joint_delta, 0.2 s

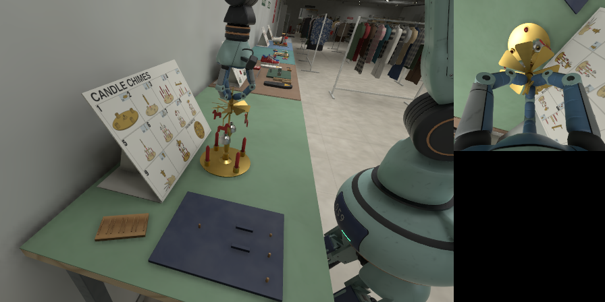R joints 25 11 102 4 60 -19, 407 -191 220, 0 0 -100, 99 -14 0, 7, tips 0 -13 133, 9 6 132, -9 6 134. Torso joints 282. Base. Camera 440 390 423, -5 -84 -55, -100 1 8

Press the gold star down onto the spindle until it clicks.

R499500502500497501497t500518486i480487481m521486478 B500500500
